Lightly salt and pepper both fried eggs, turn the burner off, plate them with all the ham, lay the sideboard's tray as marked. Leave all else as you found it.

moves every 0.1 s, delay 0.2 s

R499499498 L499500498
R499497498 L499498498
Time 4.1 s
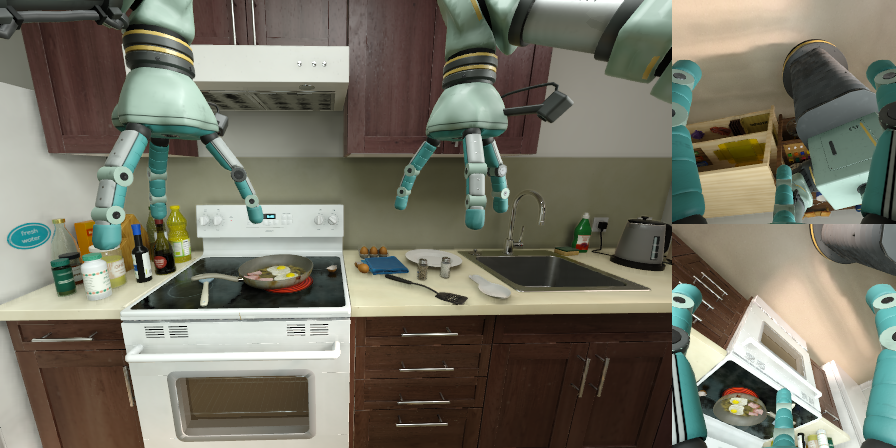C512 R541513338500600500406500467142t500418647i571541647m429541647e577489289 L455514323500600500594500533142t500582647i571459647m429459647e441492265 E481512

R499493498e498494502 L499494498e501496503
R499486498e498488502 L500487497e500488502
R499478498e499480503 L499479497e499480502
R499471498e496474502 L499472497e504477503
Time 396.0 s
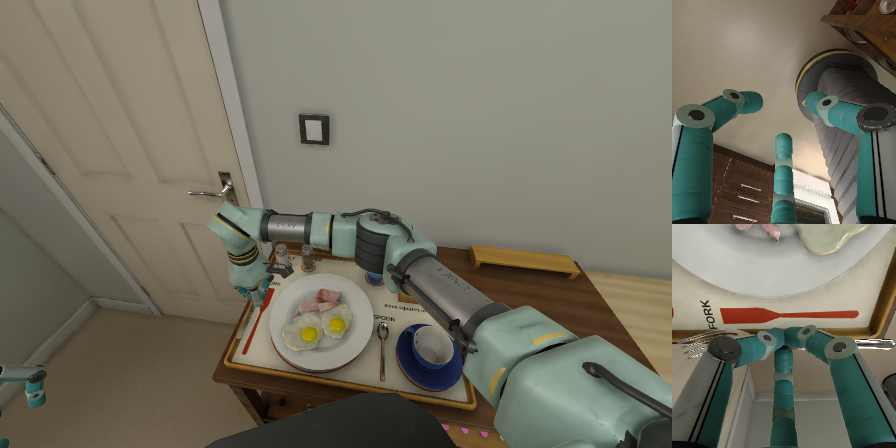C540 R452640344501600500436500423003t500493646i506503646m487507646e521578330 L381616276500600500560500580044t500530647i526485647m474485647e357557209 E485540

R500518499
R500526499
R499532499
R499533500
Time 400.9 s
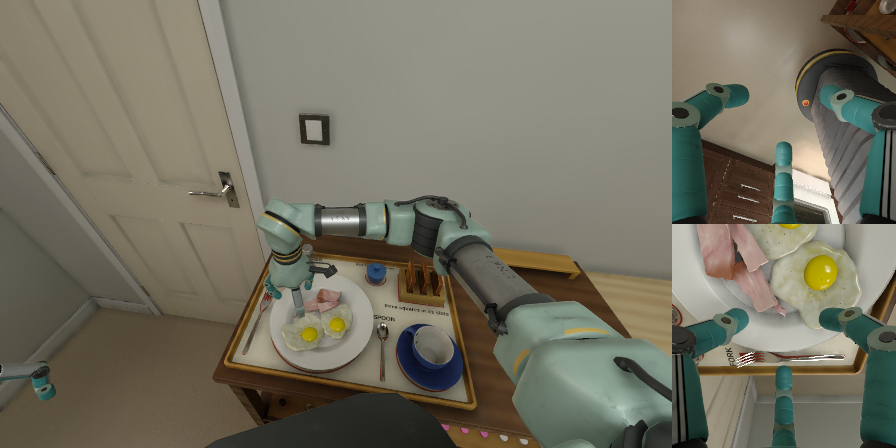C540 R478635342500600501437500423070t500457647i537521647m463521647e546575336 L381616275500600500560500580069t500543647i537479647m463479647e357557209 E485540

R576468492
R575469492
R570471492
R561474492
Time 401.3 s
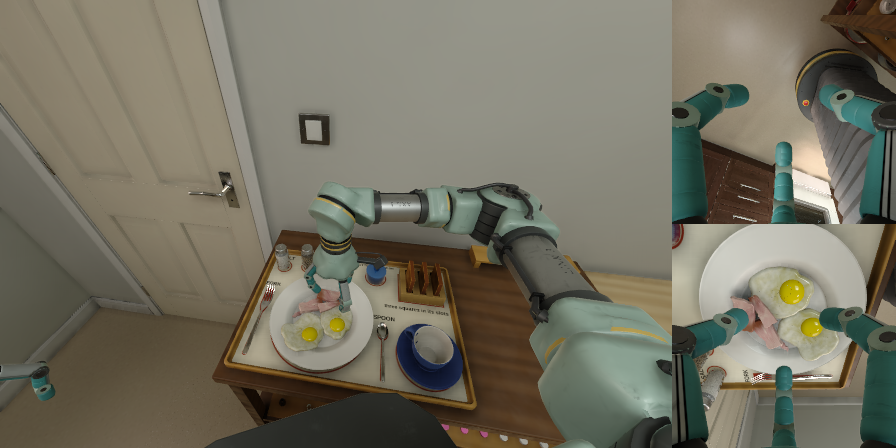C540 R503624339500600500436500423070t500457647i537521647m463521647e571568335 L381616275500600500560500580069t500543647i537479647m463479647e357557209 E485540

R546480494
R531486496
R517493498
hold
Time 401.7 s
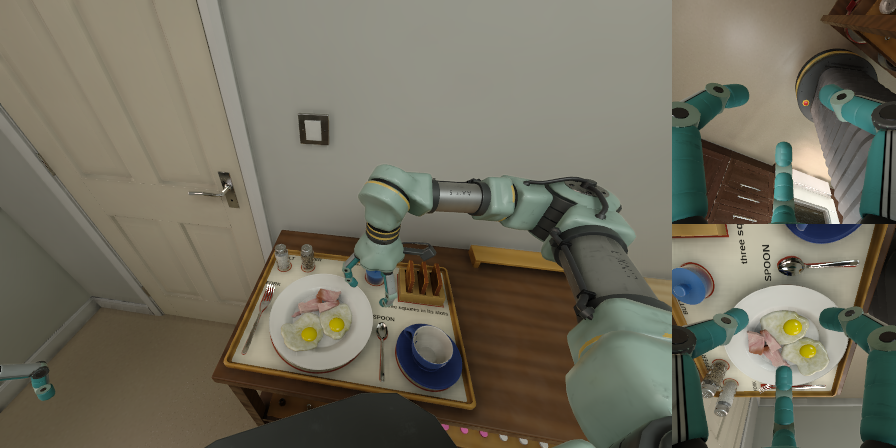C540 R522616337500600500437500423070t500457647i538521647m463521647e590562329 L380616276500600500560500580069t500543647i537479647m463479647e356557209 E485540

hold
R501499499
hold
hold
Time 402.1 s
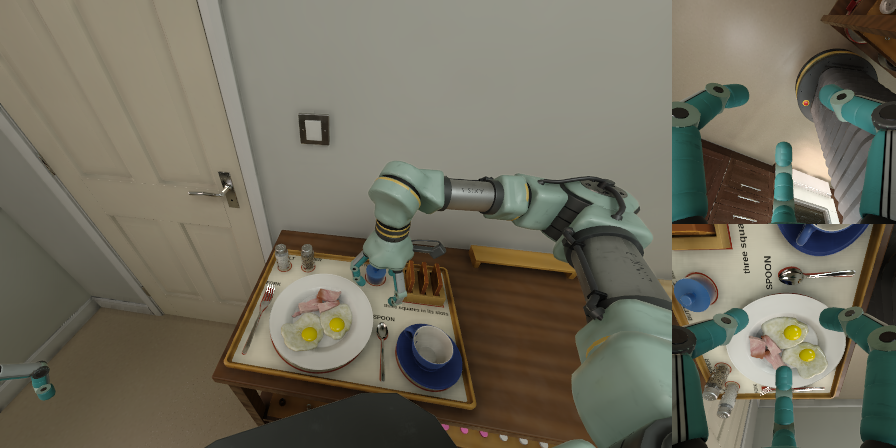C540 R525615337501600500437500423070t500457647i538521647m463521647e595561328 L380616276500600500560500580069t500543647i537479647m463479647e356558209 E485540

hold
hold
hold
R501500500
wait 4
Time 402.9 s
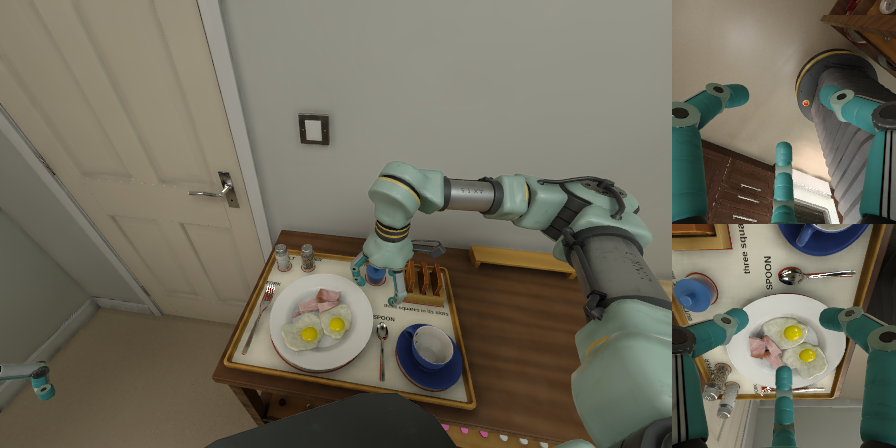C540 R525616337501600500437500423070t500457647i538521647m463521647e594561328 L380616276500600500560500580069t500543647i537479647m463479647e356557209 E485540

hold
hold
hold
hold
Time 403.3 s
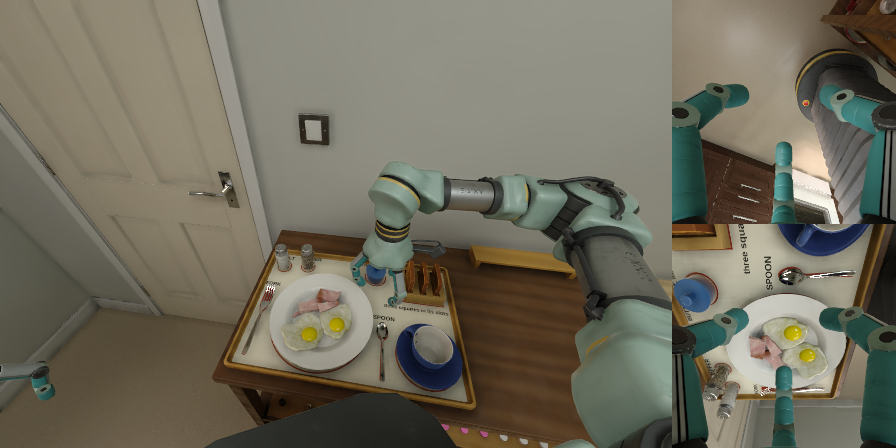C540 R525616337501600500437500423070t500457647i538521647m463521647e594561328 L380616276500600500560500580069t500543647i537479647m463479647e356557209 E485540

hold
hold
hold
hold
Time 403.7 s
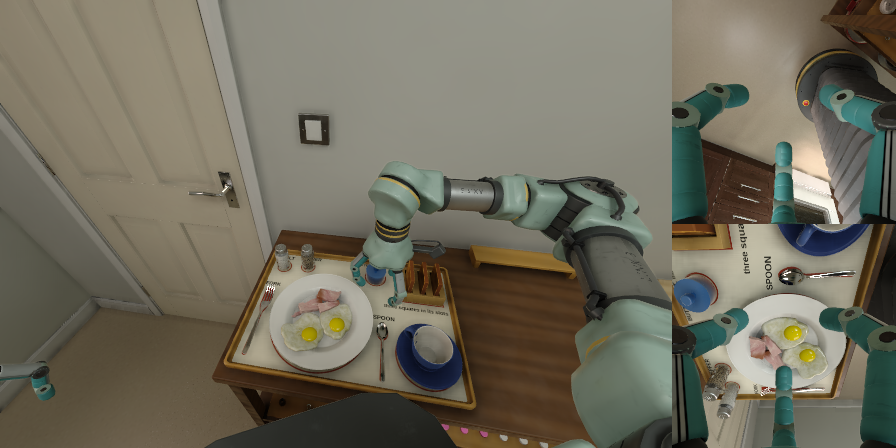C540 R525616337501600500437500423070t500457647i538521647m463521647e594561328 L380616276500600500560500580069t500543647i537479647m463479647e356557209 E485540

done
